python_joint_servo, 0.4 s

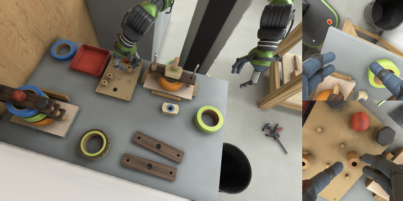R joints -13 -3 109 -24 -77 -140, 481 -172 889, -4 2 -100, -88 47 4, 31, tips 0 -24 146, 12 24 146, -12 23 147. L joints 0 -43 145 -25 -64 -135, 281 257 953, 14 -4 -99, 77 64 8, 57, tips 0 37 145, 12 -36 147, -12 -37 147. Torso joints 693. Base. Camera 820 149 1521, -38 -20 -91, -58 82 6
right.servo_j([-0.222, -0.059, 1.905, -0.423, -1.341, -2.440])
right.gripper.move(0.031)
right.move_thumb(0.000, -0.024, 0.146)
right.move_index(0.012, 0.024, 0.146)
right.move_middle(-0.012, 0.023, 0.147)
left.servo_j([-0.002, -0.748, 2.529, -0.436, -1.119, -2.350])
left.gripper.move(0.057)
left.move_thumb(0.000, 0.037, 0.145)
left.move_index(0.012, -0.036, 0.147)
left.move_middle(-0.012, -0.037, 0.147)
torso.move(0.693)
base.move(0.000, 0.000, 0.000)

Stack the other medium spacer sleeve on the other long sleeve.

right.servo_j([-0.224, -0.064, 1.875, -0.428, -1.309, -2.423])
right.move_thumb(0.000, -0.025, 0.146)
left.move_index(0.012, -0.037, 0.147)
